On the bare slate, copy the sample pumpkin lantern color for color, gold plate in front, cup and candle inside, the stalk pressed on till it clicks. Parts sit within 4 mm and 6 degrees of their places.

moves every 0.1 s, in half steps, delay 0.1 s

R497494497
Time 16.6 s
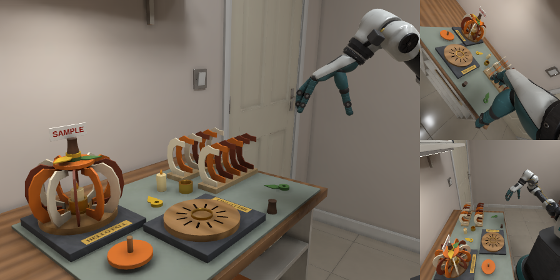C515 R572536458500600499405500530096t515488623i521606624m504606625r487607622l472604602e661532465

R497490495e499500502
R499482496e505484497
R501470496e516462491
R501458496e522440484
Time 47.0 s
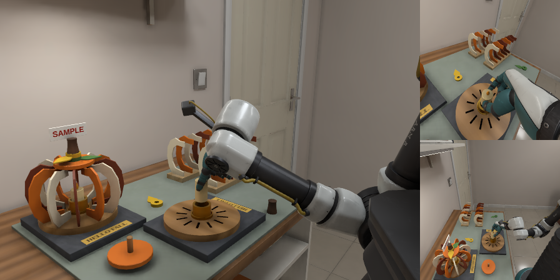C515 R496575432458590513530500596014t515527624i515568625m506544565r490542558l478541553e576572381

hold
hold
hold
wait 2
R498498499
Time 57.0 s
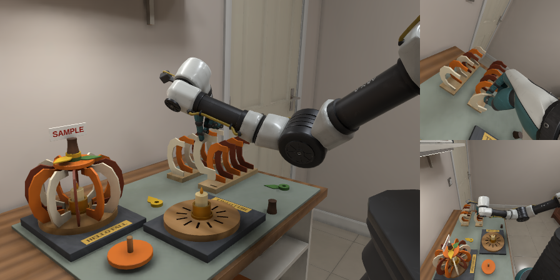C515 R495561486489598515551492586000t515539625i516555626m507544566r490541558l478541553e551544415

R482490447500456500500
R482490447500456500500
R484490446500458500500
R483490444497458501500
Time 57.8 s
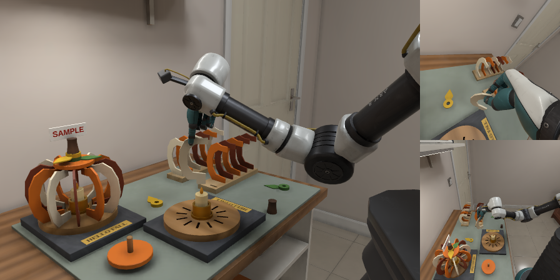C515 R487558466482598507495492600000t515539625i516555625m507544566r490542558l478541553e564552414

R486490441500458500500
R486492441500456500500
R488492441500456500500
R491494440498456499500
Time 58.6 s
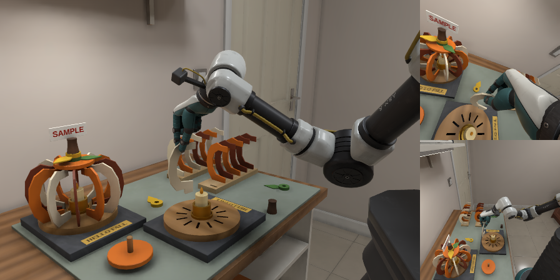C515 R482556443481598496441493581000t515539625i516555625m507544566r490542558l478541553e573554415

R494496437499458502500
R495498433499456502500
R501500433499456502500
R508502431499458504500
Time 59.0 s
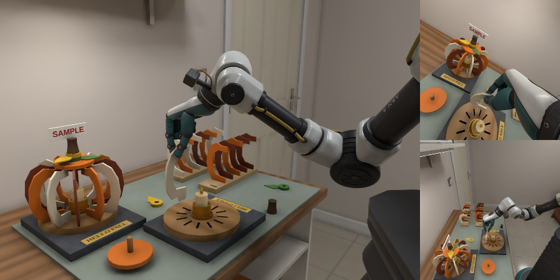C515 R481556431483598491421492561000t515539625i516555625m507544566r490542558l478541553e577555416

R522508434497460501500
R535512440497464501500
R544514451501470498500
R546514465501476498500
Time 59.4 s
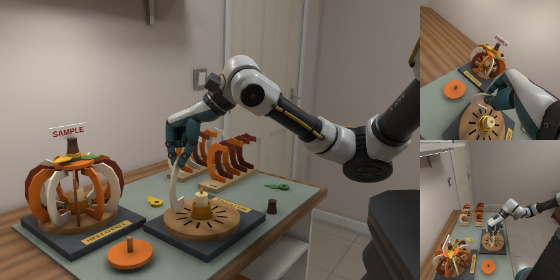C515 R484558419485598486408491538000t515539625i516555625m507544566r490542558l478541553e585552420

R538512475501482498500
R527510484501488498500
R514506490501492498500
hold
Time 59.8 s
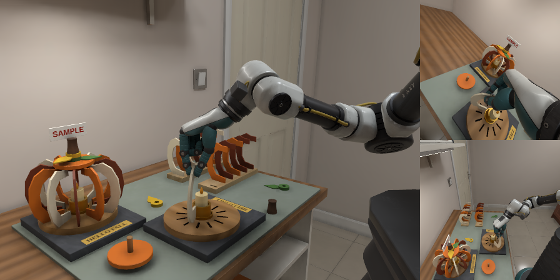C515 R492561413488598485404492525000t515539625i516555625m507544565r490542558l478541553e598540430

hold
hold
R497498497
hold
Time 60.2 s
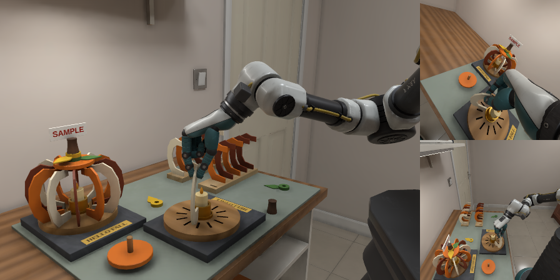C515 R493561413489598485403492523000t515539625i516555625m507544566r490542558l478541553e599536432

R495498496497502495500
R493498496497502491500
R494500494497502491500
R496502494
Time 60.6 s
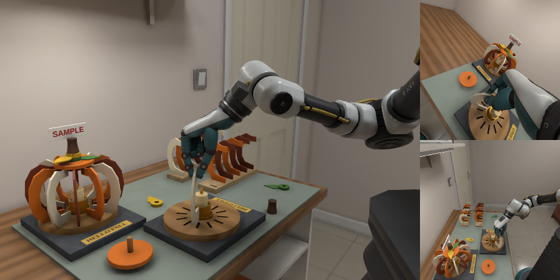C515 R493561413491598483403495524000t515539625i516555625m507544565r490542558l478541553e597540429

hold
hold
hold
hold
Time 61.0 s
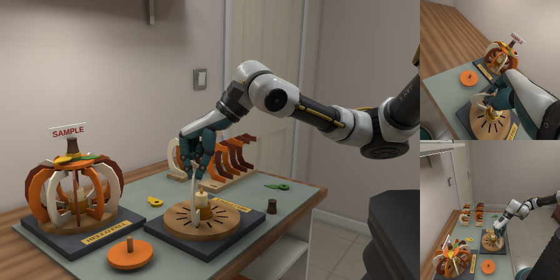C515 R493562413493598483403498525000t515539625i516555625m507544566r490542558l478541553e595543427

hold
R497498497
R495498496
hold
R497498497
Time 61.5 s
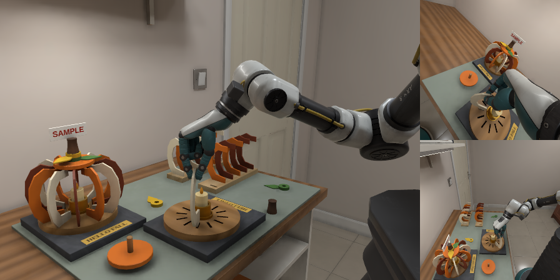C515 R492562413493598483403498525000t515539625i516555625m507544565r490542558l478541553e594544427

hold
hold
R500498500
R502498501
hold
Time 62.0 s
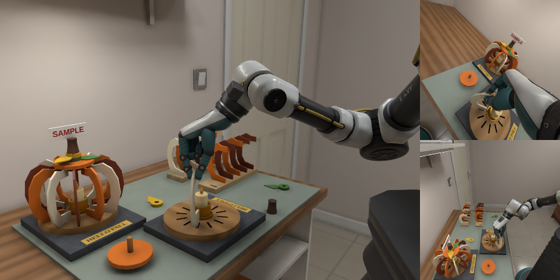C515 R492562413493598483403498525000t515539625i516555625m507544565r490542558l478541553e594544427

R499500496
R499502496
R497504497
R499504497
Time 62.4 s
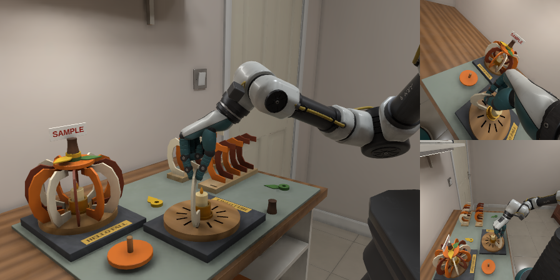C515 R493563413493598483403498525000t515539625i516555625m507544566r490542558l478541553e595543427

R497504497
R499504497
R499504497
Rt501508497i501494498
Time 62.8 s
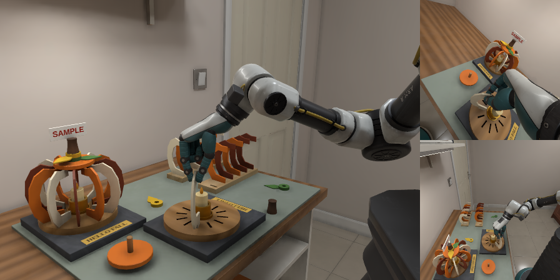C515 R493564413493598483403498525000t515539625i516555625m507544566r490542558l478541553e595544426

hold
hold
hold
R497502495
R497506495
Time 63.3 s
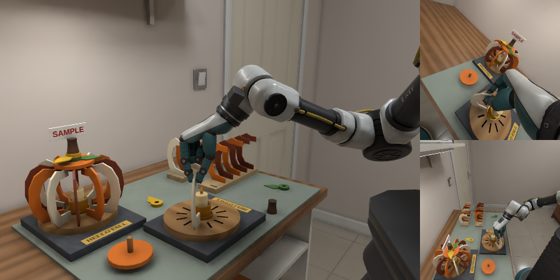C515 R493564413493598483403498525000t515539624i516555626m507544566r490542558l478541553e595544426

R497508495
R499508496
R499508496
Rt501506498i501495498
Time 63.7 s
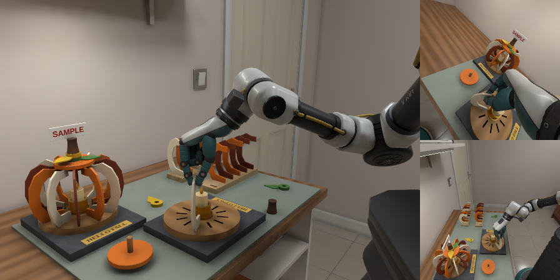C515 R493566413493598483403498525000t515539624i516555626m507544566r490542558l478541553e595547424

R499502497t500502500i500498500
Rt500499500i500501500
Rt500497500i500503500
Rt500495499i499505499
Rt500493500i499507500m500500502r500499503l500498502
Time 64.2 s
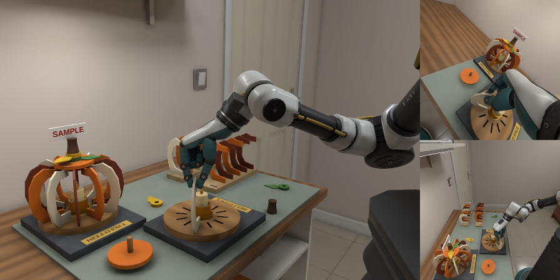C515 R493567413493598483403498525000t515538625i516556626m507544565r490542558l478541553e595547424

Rt500495500i499505500m500501504r500499504l500498503
Ri500502500m500500504l500499502
R499496497m499500504l500500502
R499490497r500500502l501500502
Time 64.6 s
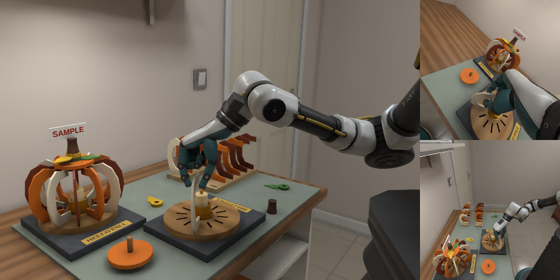C515 R493567413493598483403498525007t515532624i515563625m507545569r490540562l478540555e596547424

R499480497m500500502
R497466497m500500502r500500502l501500502
R497452497m500500502r500500502l500500502
R496448505500506500500m500500502r500500502
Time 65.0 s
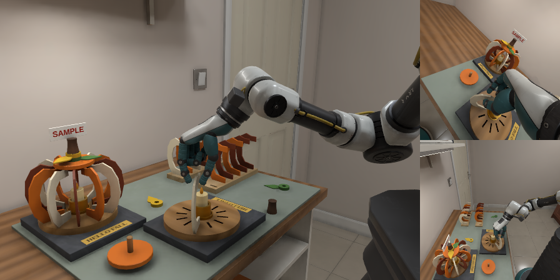C515 R493564413493598483403498525006t515532624i516562625m506544572r490540564l479540557e595545426

R495452515500512500500r500500502
R490468528500522500500m500500501l501500501
R489484539502528501500
R487496551502536501500
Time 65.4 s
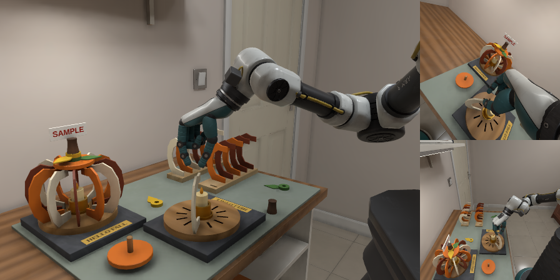C515 R492556416492598484405498532006t515532624i516562625m506544573r490540566l478540559e594536433

R491500558503540499500
R492500563501542498500
R495502564500542500500
R497504566502544501500
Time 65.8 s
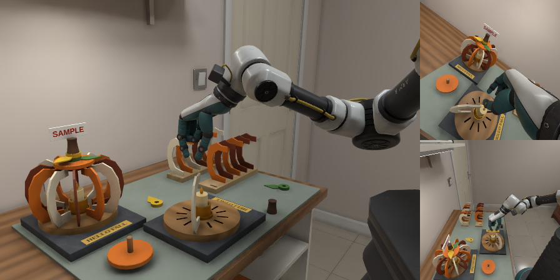C515 R491556427489598487416498554006t515532624i516562625m506544574r490540566l479540559e591540430

R499504567502544501500
R499504565502544501500
R501504566503544499500
R504504565503544499500
